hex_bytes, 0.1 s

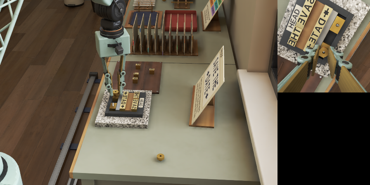R -112 856 1463, 0 100 0, -97 0 -25, 23. Base. Camera 923, -1 51 86, 100 2 0

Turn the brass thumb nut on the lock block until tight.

8008008008008008AAEED800800800
